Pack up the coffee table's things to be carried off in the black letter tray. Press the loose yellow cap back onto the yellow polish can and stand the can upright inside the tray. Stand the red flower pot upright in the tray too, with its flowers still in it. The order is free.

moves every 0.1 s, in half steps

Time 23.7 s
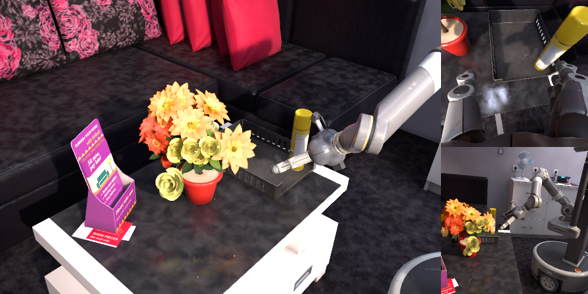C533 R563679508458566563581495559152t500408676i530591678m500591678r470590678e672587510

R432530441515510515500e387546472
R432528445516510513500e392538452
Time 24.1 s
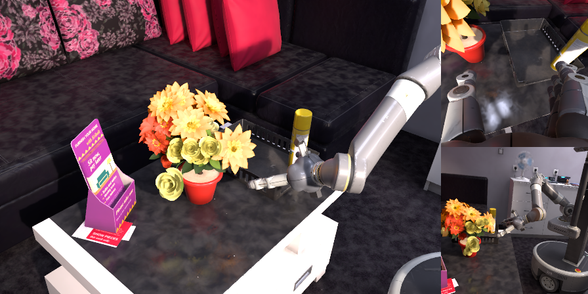C533 R550684498458555572585497553152t500408676i530591678m500591678r470590678e647597501

R422534449520510513500e399560428
R418536451520510513500e403570422
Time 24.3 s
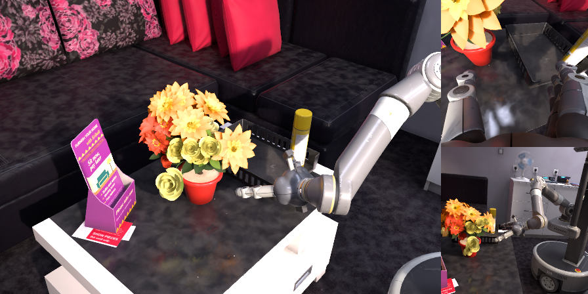C533 R541687492458548577587497549152t500408676i530591678m500591678r470590678e636604493

R416536453519508515500e411578419
R416536457521508515500e419588417
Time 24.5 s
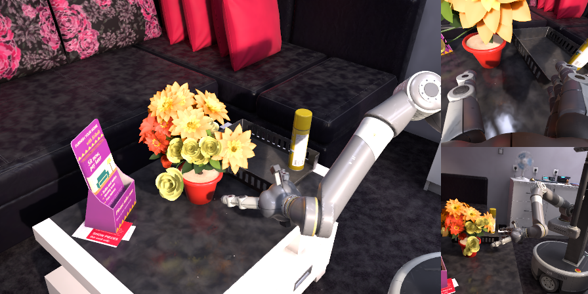C533 R529692486459537583589498545152t500408676i530591678m500591678r470590678e626613483

R413538461522508513500e429598415
R415538467520506511500e441602418
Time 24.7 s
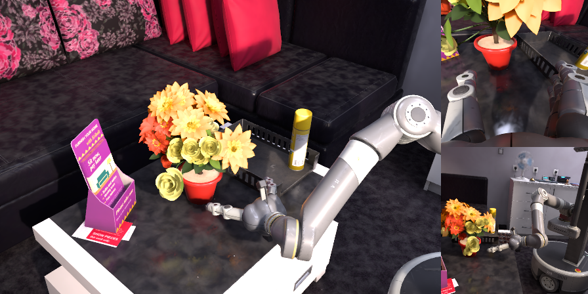C533 R519696481461529587591499541152t500408676i530591678m500591678r470590678e617624474

R421534477518504511500
R432528488516502509500
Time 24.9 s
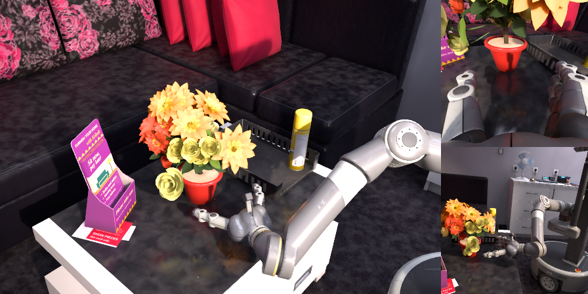C533 R513699479462523589592499540152t500408676i530591678m500591678r470590678e612635464

R450520502510500506500
R470510513
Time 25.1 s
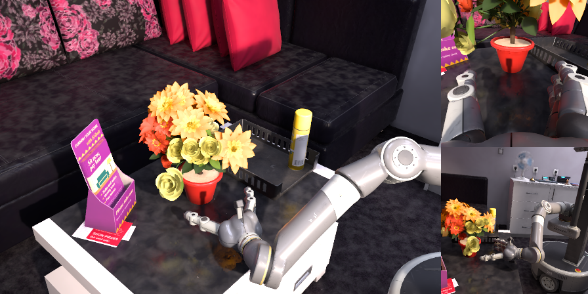C533 R506701479462518591592500539152t500408676i530591678m500591678r470590678e610643458

R486502511502498502500
hold
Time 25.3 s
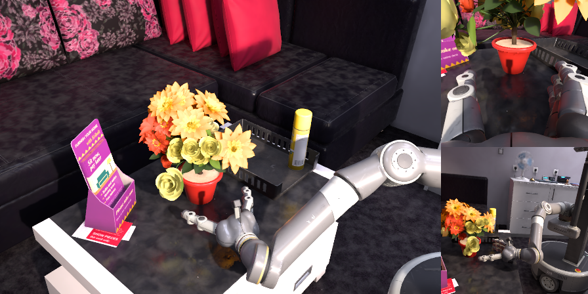C533 R505702479462517591592500539152t500408676i530591678m500591678r470590678e610645458

hold
hold
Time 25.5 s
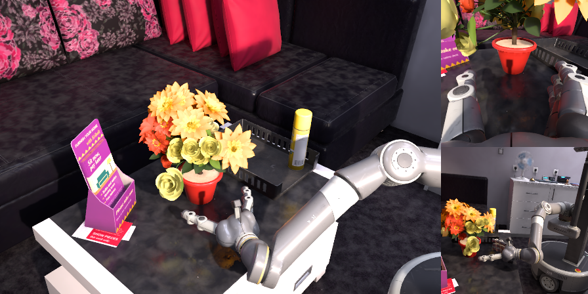C533 R505701480461517591592500539152t500408676i530591678m500591678r470590678e610645458

hold
R493502518t500502500i500497500m500497500r500498500
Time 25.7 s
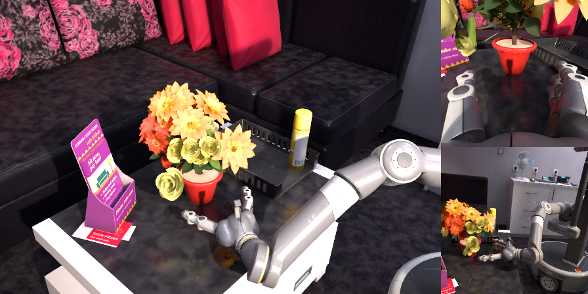C533 R505702480461517591592500539152t500408676i530591678m500591678r470590678e610645458

R485504535t500503501i500498500m500498500
R476506557t500511504i500494502m500494502r500494502
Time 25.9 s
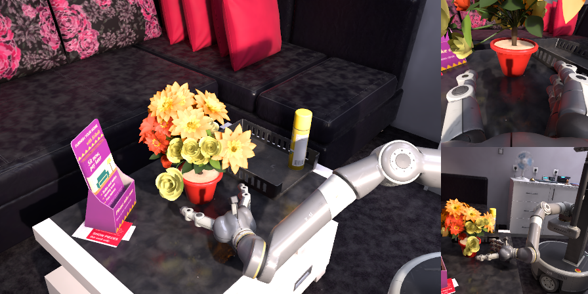C533 R503702485461517591592500539152t500410677i530588678m500588679r470588678e610646459

R469504571t500502500i500499500m500500499r500499500
R467504581t500509503i500495502m500495502r500495502
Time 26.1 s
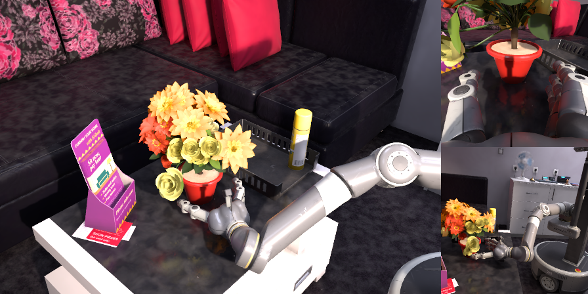C533 R499703494462517591592500539149t500414678i530586679m500586679r470586679e610649461

R467504577t500497498i500500499m500500499r500500499
R472502567t500502500i500499500m500498500r500499500
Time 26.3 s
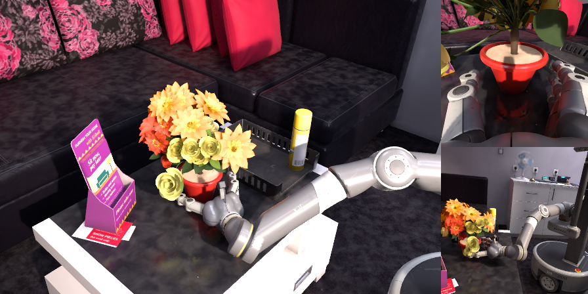C533 R496703500462517591592500539145t500416679i530584680m500585680r470585680e610652462

R478502555t500510502i500495501m500495501r500495501
R480500543t500499500i500501500m500501500r500501500
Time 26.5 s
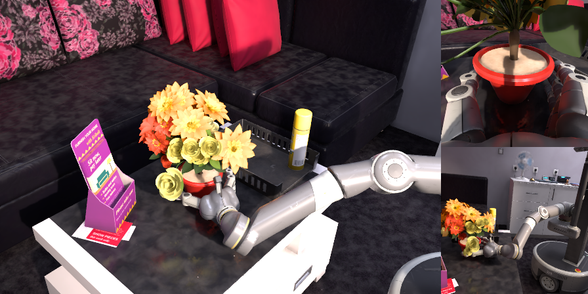C533 R493704508462517591592500539140t500420679i530583680m500583680r470583680e610655462

R485500533t500505501i500497501m500498501r500497501
R491498518t500492496i500503498m500503498r500503498
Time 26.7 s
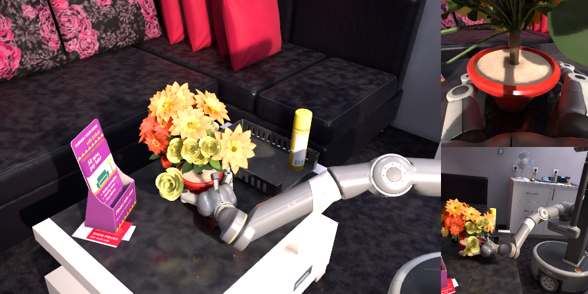C533 R492703511462517591592500539141t500419679i530583680m500583680r470583680e610657462

Rt500494497
hold
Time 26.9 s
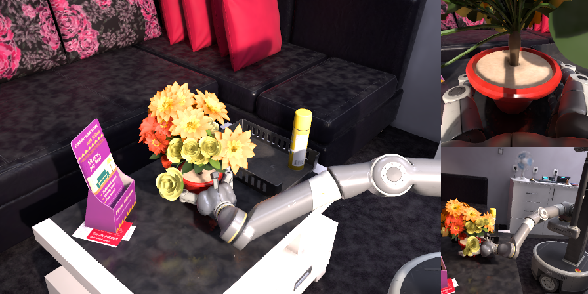C533 R491703511461517591592500539147t500414677i530585678m500585678r470585678e610657462

hold
Rt500504499i500496500m500496500r500496500
Rt500512499i500488500m500488500r500488500
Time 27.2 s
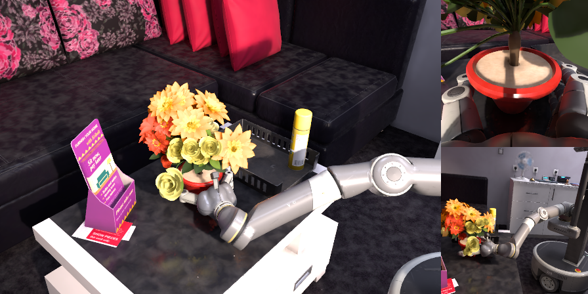C533 R491703511461517591592500539147t500414676i530584678m500584678r470584678e610657462

Ri500488500m500488500r500488500
Rt500509500i500489500m500488500r500489500
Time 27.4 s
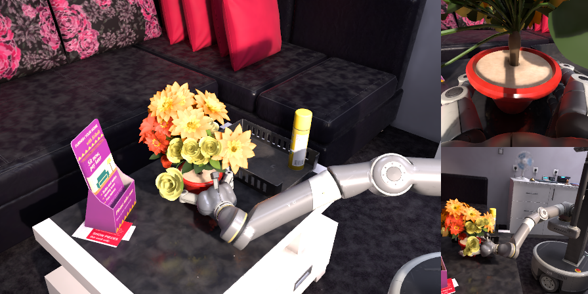C533 R491703511461517591592500539132t500421676i530577678m500577678r470577678e610657462

Rt500506500i500489500m500488500r500489500
Rt500505500i500488500m500488500r500488500
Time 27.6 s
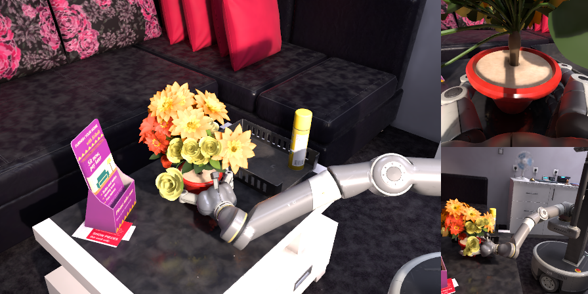C533 R491703511461517591592500539121t500426676i530571678m500570678r470571678e610657462

Rt500506500i500501500m500488500r500489500
Rt500508500m500488500r500488500
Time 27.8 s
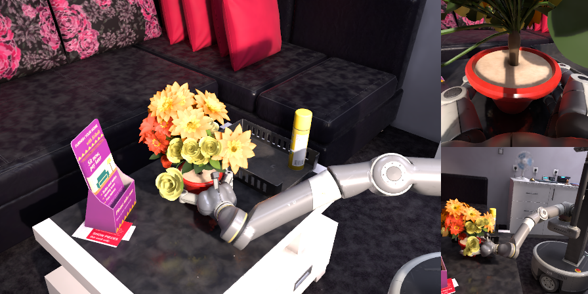C533 R491704511461517591592500539108t500429676i530566678m500560678r470561678e610657463

Rt500509500m500488500r500488500
Rt500509500m500499500r500488500
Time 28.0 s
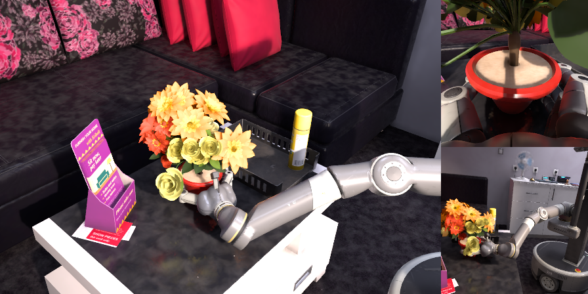C533 R491703511461517591592500539099t500434676i530569678m500556678r470554678e610657462

Rt500510500m500501500r500489500
Rt500502500i500498500m500497500r500499500
Rt500511501i500493501m500490500r500495500
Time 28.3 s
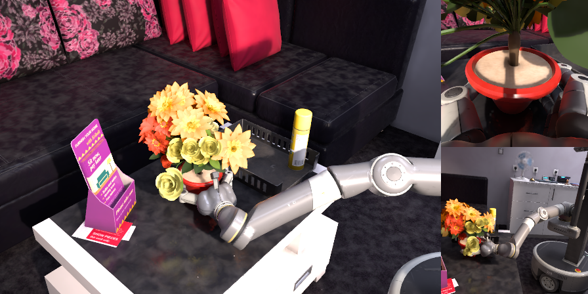C533 R491704511461517591592500539096t500436676i530568678m500555678r470551678e610657462

Rt500520500i500488501m500485499r500490499
Rt500523499i500488501m500485499r500488499
Rt500526498i500487500m500482498r500485498
Rr500484498
Ri500490500
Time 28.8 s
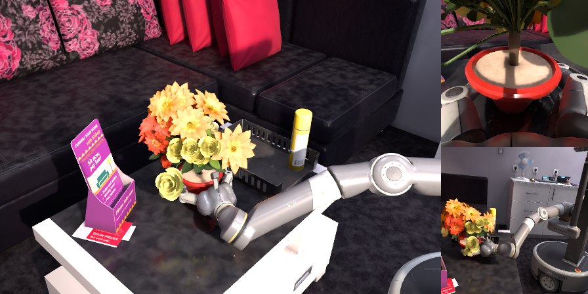C533 R491704511461517591592500539093t500438676i530563678m500554678r470550678e610657463

Rm500482499
R500496500
R500486500
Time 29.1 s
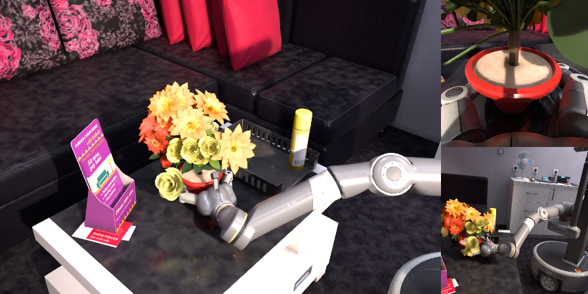C533 R491704511461517591592500539093t500438676i530563678m500554678r470550678e610657463

R500470500
R502442502
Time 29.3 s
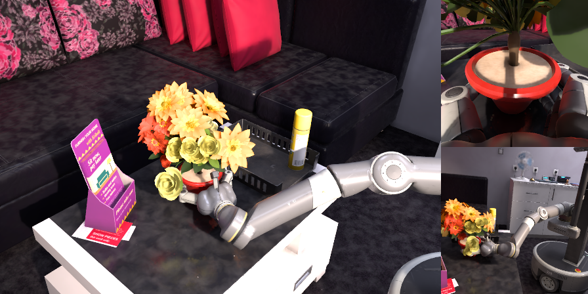C533 R491703511461518590592500540093t500438676i530563678m500554678r470550678e610655463

R504420506
R504416508
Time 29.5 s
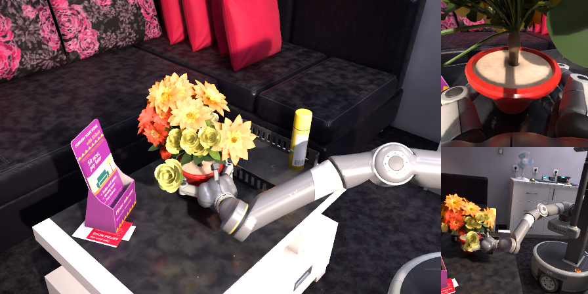C533 R492694512461517591592500540093t500438676i530563678m500554678r470550678e610649465

R504422510
R506438510
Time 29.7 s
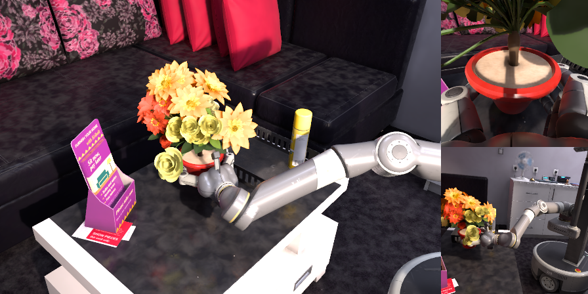C533 R492686512461517591592500540093t500438676i530563678m500554678r470550678e611643467

R506458506
R502478500
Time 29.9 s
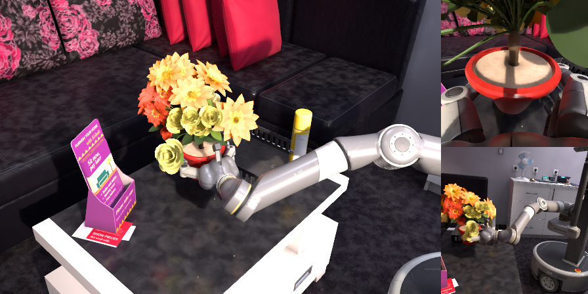C533 R492682513461517590592500540093t500438676i530563678m500554678r470550678e612640469

hold
hold
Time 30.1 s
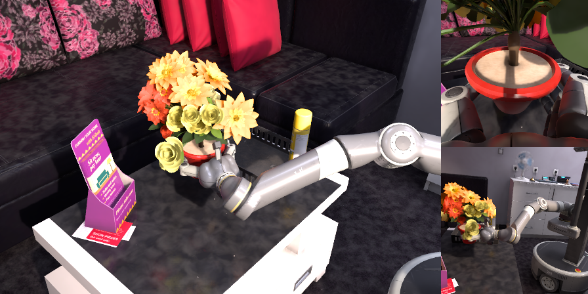C533 R492681513461517591592500539093t500438676i530563678m500554678r470550678e612640469

hold
hold
hold
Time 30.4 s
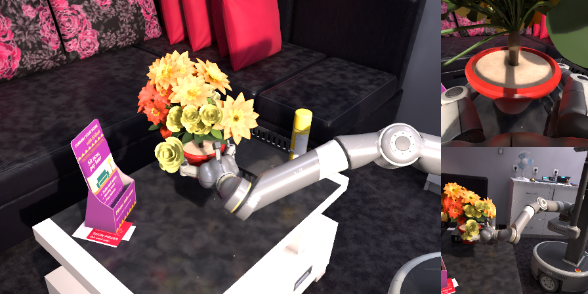C533 R492681513461517591592500539093t500438676i530563678m500554678r470550678e612640469

R502494500
R502492500
hold
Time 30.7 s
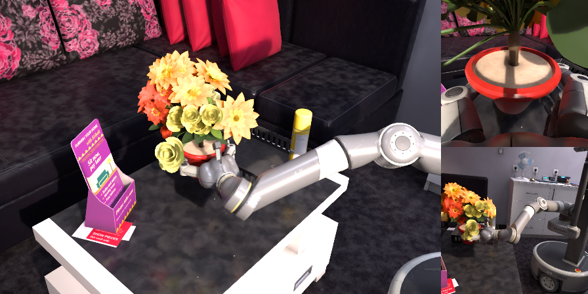C533 R492681513461517591592500539093t500438676i530563678m500554678r470550678e612639469

hold
hold
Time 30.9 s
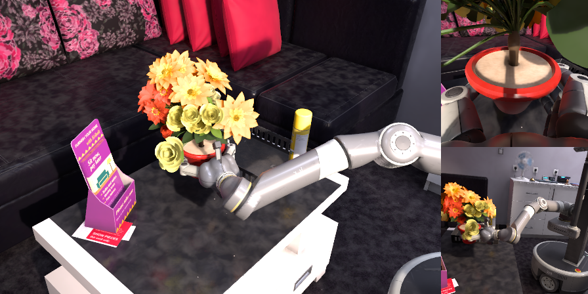C533 R492680513461517591592500539093t500438676i530563678m500554678r470550678e612639469

R509494514498498500500
R519494533498494500500
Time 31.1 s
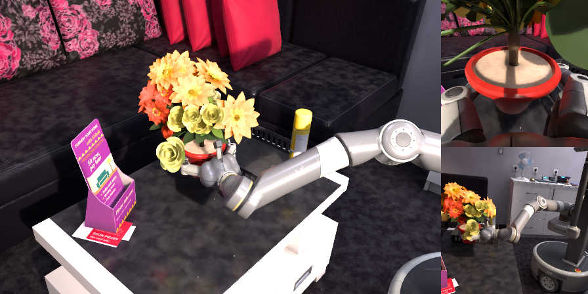C533 R494681516460518590591500540093t500438676i530563678m500554678r470550678e613638470

R532494557500490502500e531450573
R539494571500486502500
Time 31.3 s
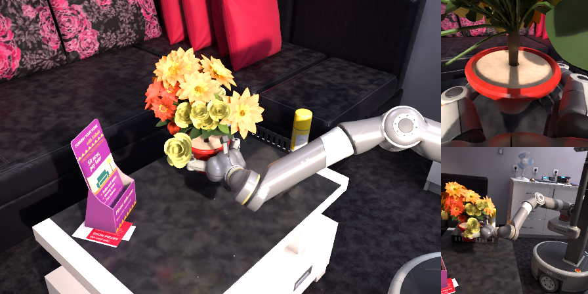C533 R497681522456517588589500545093t500438676i530563678m500554678r470550678e616633478

R545494586500486500500
R549492590500484500500
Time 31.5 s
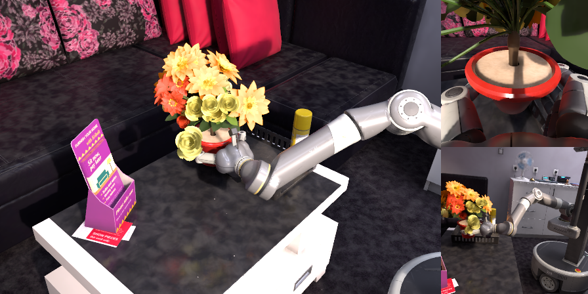C533 R501680530452517586587500548093t500438676i530563678m500554678r470550678e621626487

R549498590498484500500
R549500590498484500500
